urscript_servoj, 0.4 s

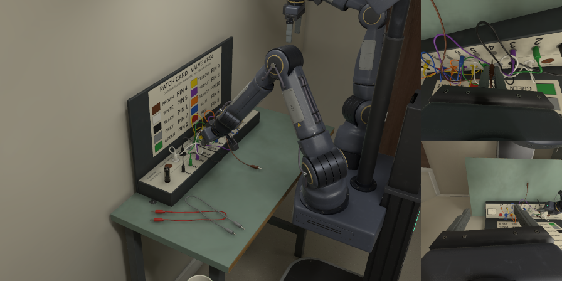R joints -41 8 -40 66 -16 108 -9, 392 -309 463, -1 0 -100, -10 100 0, 100. L joints -41 47 -36 109 -64 -11 62, 566 64 118, 60 -23 -76, 35 94 -1, 11. Torso joints 517. Base. Camera -248 1397 1110, 43 -73 -53, -86 -51 0
servoj([-0.7080, 0.1365, -0.6927, 1.1519, -0.2752, 1.8849, -0.1624]) # right
rq_move(23) # right
servoj([-0.7080, 0.8145, -0.6344, 1.8947, -1.1174, -0.1972, 1.0769]) # left
rq_move(230) # left
set_torso([0.517])
set_base([0.000, 0.000, 0.0000])

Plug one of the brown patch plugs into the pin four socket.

servoj([-0.7072, 0.1370, -0.6930, 1.1517, -0.2740, 1.8848, -0.1629]) # right
servoj([-0.7299, 0.8608, -0.6787, 1.8970, -1.0498, -0.2445, 1.0393]) # left
rq_move(255) # left
set_base([0.000, 0.000, -0.0002])
